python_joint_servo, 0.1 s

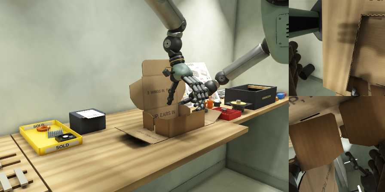R joints 68 44 -110 70 -3 59 -23, 558 -116 80, -7 96 -29, -96 0 27, 118, tips 0 -69 145, 23 69 146, 0 67 147, -23 67 147. L joints 101 9 -115 90 -70 32 -9, 437 17 145, -36 -1 -93, 93 2 -36, 126, tips 0 99 129, 23 -76 145, 0 -74 146, -23 -73 146. Torso joints 771. Base. Camera -105 673 321, 76 -62 -19, -63 -78 0
right.servo_j([1.190, 0.761, -1.921, 1.222, -0.060, 1.031, -0.397])
right.gripper.move(0.118)
right.move_thumb(0.000, -0.069, 0.145)
right.move_index(0.023, 0.069, 0.146)
right.move_middle(0.000, 0.067, 0.147)
right.move_ring(-0.023, 0.067, 0.147)
left.servo_j([1.768, 0.152, -2.000, 1.574, -1.228, 0.558, -0.153])
left.gripper.move(0.126)
left.move_thumb(0.000, 0.099, 0.129)
left.move_index(0.023, -0.076, 0.145)
left.move_middle(0.000, -0.074, 0.146)
left.move_ring(-0.023, -0.073, 0.146)
torso.move(0.771)
base.move(0.000, 0.000, 0.000)

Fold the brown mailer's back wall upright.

right.servo_j([1.170, 0.760, -1.920, 1.215, -0.038, 1.019, -0.425])
right.gripper.move(0.115)
right.move_thumb(0.000, -0.066, 0.146)
right.move_index(0.023, 0.053, 0.150)
right.move_middle(0.000, 0.067, 0.146)
right.move_ring(-0.023, 0.068, 0.147)
left.servo_j([1.768, 0.151, -2.001, 1.570, -1.229, 0.560, -0.155])
left.move_thumb(0.000, 0.103, 0.125)
left.move_index(0.023, -0.078, 0.144)
left.move_middle(0.000, -0.078, 0.144)
left.move_ring(-0.023, -0.078, 0.144)
